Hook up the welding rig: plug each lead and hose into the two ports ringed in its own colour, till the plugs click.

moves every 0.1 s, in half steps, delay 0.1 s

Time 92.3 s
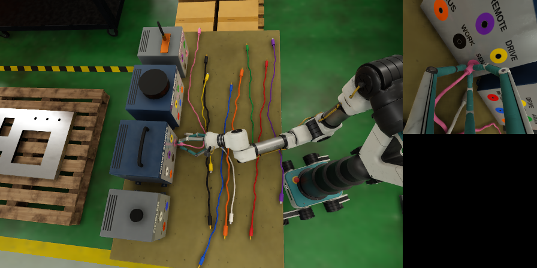C570 R442763333408538508489454588014t500484699i511507699m490506699e598751340

R494492503
R490492503m518489492
R484494504t500516494i481489492m520488491
R478494502t500519493i478488490m523487489
R476494502t500522492i476487489m526486487
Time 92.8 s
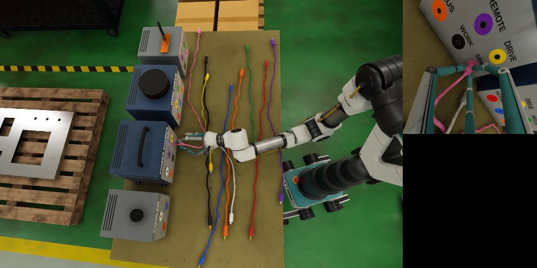C570 R442762333408538508489454588012t500484698i510506698m490505698e596751340

R476496502t500522492i475486488m528485486
R480496502
Ri474485487
hold
hold
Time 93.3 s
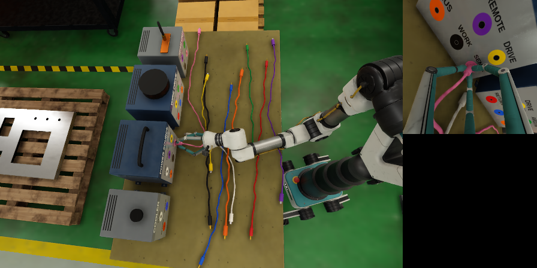C570 R441762334408538508489454588012t500485697i509505697m490505698e595751340

R486498499
R490498499
R496498498
R502496498t500516495i480489492m521488491
R504494498t500506499i493496498m507496498
R506490497t500499500i500500499m499500500
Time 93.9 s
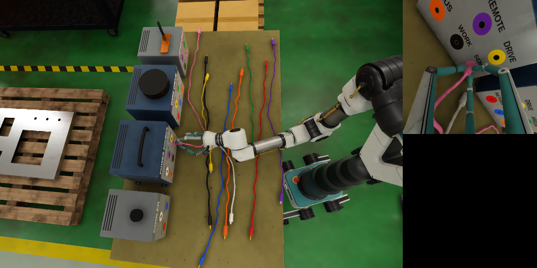C570 R441762334408538508489454588012t500485698i510506698m490506698e596751340

R512478497t500499500i501500500m499500500
R518468494500498502500t500498499i501501499m499500499
R527458487500492500500t500499499i503501500m499501499
R534458479500486498500t500496500i506503501m496503500
R537468464500476496500t500495501i507504501m493505501e510498575
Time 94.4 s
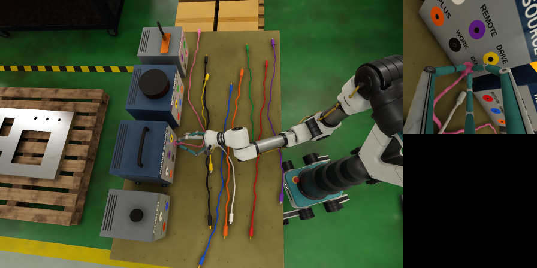C570 R444757332408538505486454588020t500481697i513507697m487507698e598751343

R535480452499466494500t500496502i507504502m493504502e504492598
R534490442501458492500
R536496438501452490500i503502501
R536498434503450490500m499501500
R533498432503450490500
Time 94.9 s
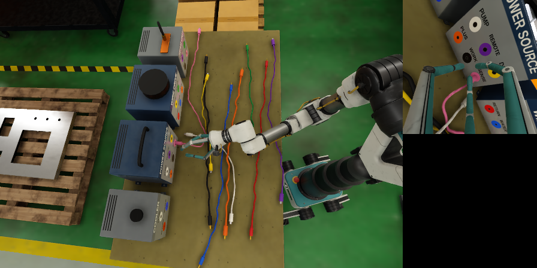C570 R451755320412543480460455580033t500477699i520511699m480511700e597748364

R533498432503452490500
R531498433503452490500
R531498433503450490500
R531498433505450491500
R532500435505450491500
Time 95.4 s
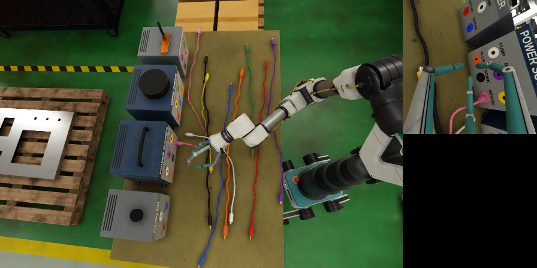C570 R458755304426549454433457560034t500477699i520512699m480512700e588740383

R531498433505450491500e424428582
R531498433507450491500e417426571
R529498433507450493500e415426557
R529498433507452493500e416432541
R529498433507452493500e416436524
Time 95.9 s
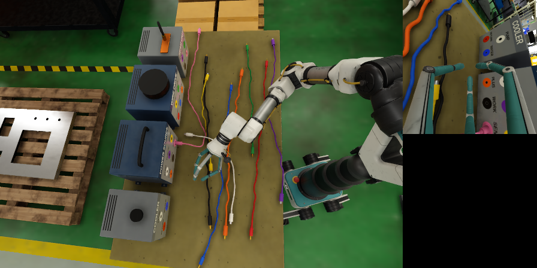C570 R466756288451556433414458529034t500477699i520512699m480512700e572727395

R529498431508452495500
R529498429510450495500
R529496429510450495500
R529496427510450495500
R531496427510452497500
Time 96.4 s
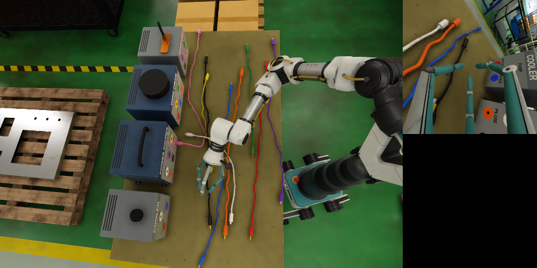C570 R473757273477561424408461495034t500477699i520512699m479512700e556717394

R531496425510452497500
R529498429510454499500
R525498433510456499500
R521498446508464499500
R516496460506474499500
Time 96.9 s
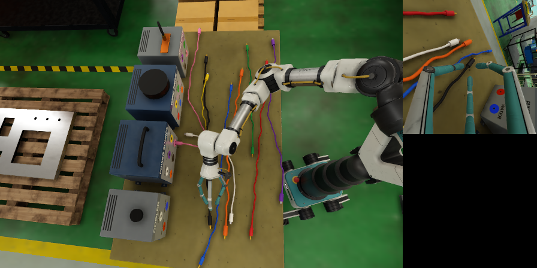C570 R479757260501566425414462466034t500477699i520512699m480512700e543714382

R512496477502484500500
hold
hold
hold
hold
R495506488496502500500
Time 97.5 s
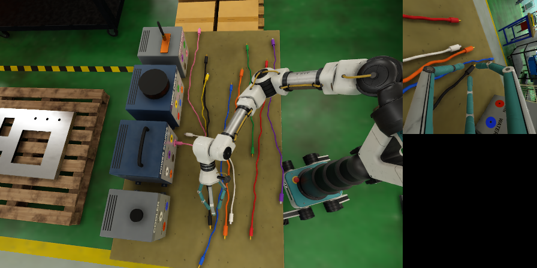C570 R481757258505566425416463462034t500477699i520512699m480512700e541714379

R488518477488502499500
R478534460480502498500
R471544453474502499500
R473546454478502500500
R481544466484504500500
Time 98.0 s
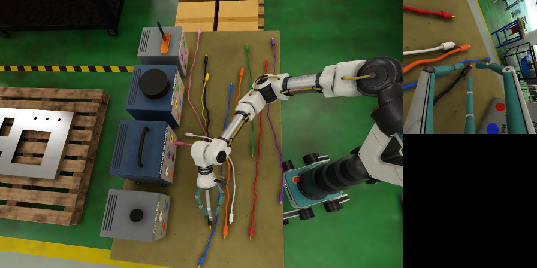C570 R476763250505556418415459467034t500477699i520512699m480512700e542719371

R492540481492502501500
R499536490t500502500i498499500m503498500
R503528494t500505500i493496500m505497500
R502520496i492496500
R502512498t500505500i496498500m505497500
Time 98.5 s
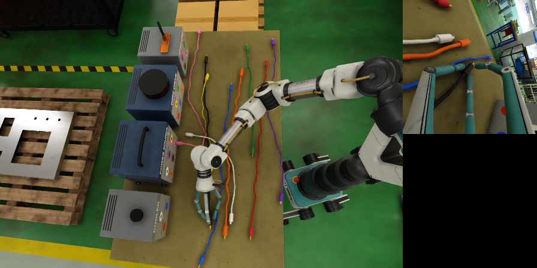C570 R475770248504553415415458470022t500482699i514508699m484509700e543722367

R502506498t500505500i497499500m504498500
Rt500504499i494497498m507496498
Rt500509497i487492496m513491495
Rt500512495i483490492m518487491
R502502500i485491494
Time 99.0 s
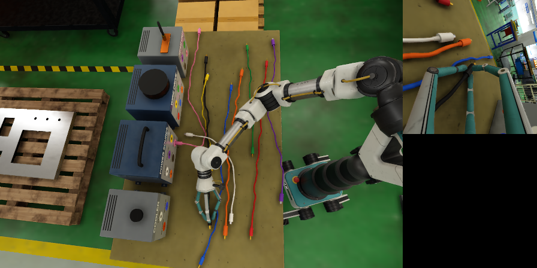C570 R475771247504553415415458470014t500486698i510506698m488509699e543722367

R502498500t500512496i485492494
R502492500i485493494m516488493
R502480500
R502464500
R502440500t500507498i492497498m510490496
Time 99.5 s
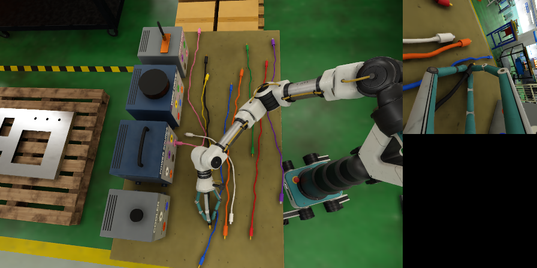C570 R475769248504553416415458470013t500486698i509505698m488508699e543721368

R504424500
R502424500i492497497
R504438498t500508497
R504460498t500510497i491496496m513490494
Rt500512496i489495496m515489493
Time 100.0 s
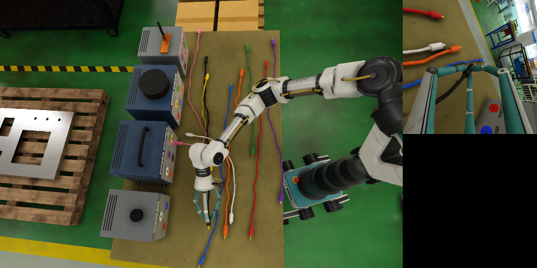C570 R475756248504554416415458470014t500485698i508505697m487507699e541718370

Rt500513495i488494495m517488492
hold
R502496498t500513496
Rm517487492
hold
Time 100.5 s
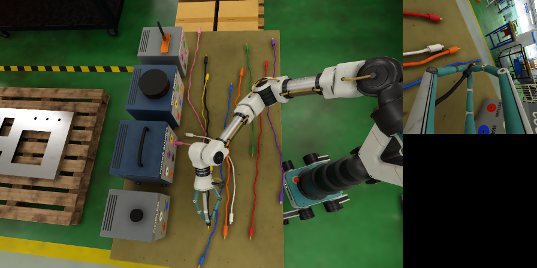C570 R475755248504553416415458470013t500485698i508505697m487507699e541718371

hold
R501498506500506500500
R500498516500512500500
R497500532500524500500
R496498545500534500500
R493500555500544500500
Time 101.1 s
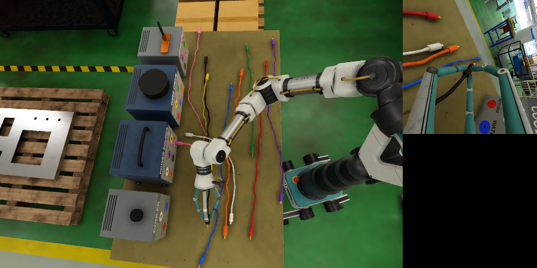C570 R474756251497553416412458477013t500485698i508505697m487507699e545719376

R492498559498548500500
R492498561498550502500
R492496561498550502500
R492496561498550502500
R490496561500550500500
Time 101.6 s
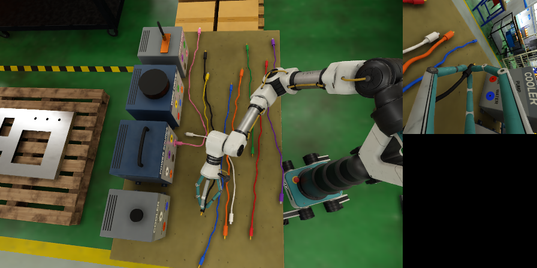C570 R469756265466553422410458510013t500485698i508505697m487507699e559725386

R490498559500550500500
R490498559500550500500
R490500561500552502500
R488498560500552502500
R488500560500552502500t499513496i489493496m517487492
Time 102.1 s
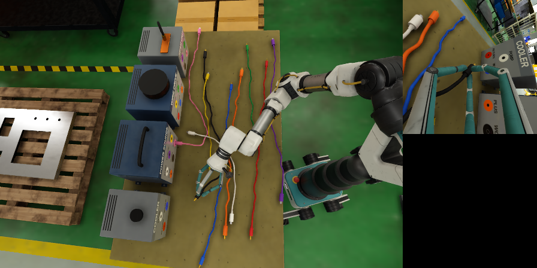C570 R465756278442553438419458541013t500485698i508505697m487507699e575737381

R486498560500552502500
R488500560500550502500
R488498560500550502500e557538430
R486498560500552502500t499513495i491494496m518488492e549534427
R486500558500552502500e542530419
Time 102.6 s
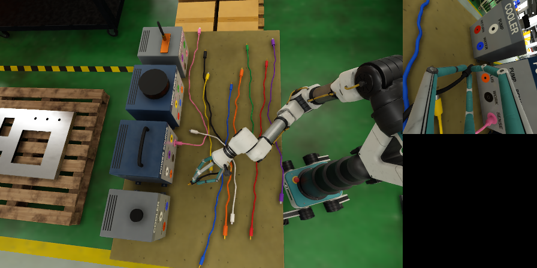C570 R461756291425552460436458564013t500485699i507505698m486506699e588746367

R485498556500552502500
R485500556500550500500
R483502556502550500500
R481506556502550502500
R477512551502544502500
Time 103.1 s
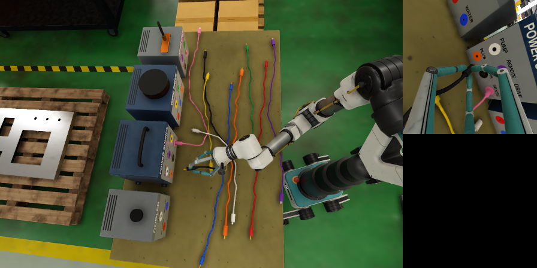C570 R456757306415552492466458584013t500485698i508505698m486506699e593750349

R472518543500538502500e490500445
R463520530500526500500
R458518520500516500500t499513496i492494497m518489492
R461510510
R470506505t499509498i498497499m513492495
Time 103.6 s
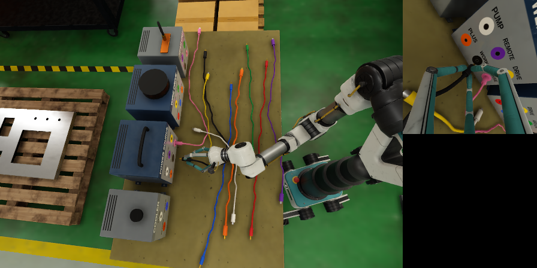C570 R448761314415552508482458589013t500485698i508504698m487506699e590750341

Rt499509498
R494498501t499510497
Rt499510497m512491495
hold
hold
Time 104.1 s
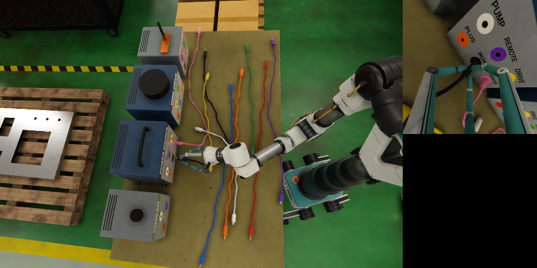C570 R446761314415552508482458589014t500484699i510504698m487507699e588749341

R500498498
R496498496
R492498497
R488498497
R488496499500498500500
R490496501498496500500i496498499m512490495
